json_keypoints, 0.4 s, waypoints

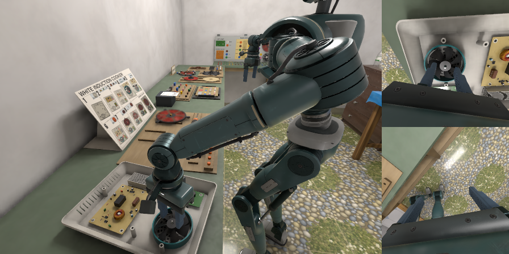R 378 -282 982, 0 0 -100, 0 -100 0, 110. L 127 636 835, 0 0 -100, 100 10 0, 42. Base. Camera -131 849 1275, 58 -66 -47, -75 -66 -1
{"right": {"points": [377.4, -282.4, 1102.4, 377.7, -217.0, 982.6, 377.7, -347.0, 982.2]}, "left": {"points": [126.8, 635.6, 954.8, 157.9, 638.8, 834.8, 95.8, 632.6, 834.8]}, "base": [0.0, 0.0, 0.000]}

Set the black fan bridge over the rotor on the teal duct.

{"right": {"points": [377.4, -282.5, 1102.4, 377.7, -217.1, 982.6, 377.6, -347.1, 982.2]}, "left": {"points": [159.1, 574.5, 980.3, 196.9, 572.2, 859.9, 119.2, 577.9, 860.7]}}
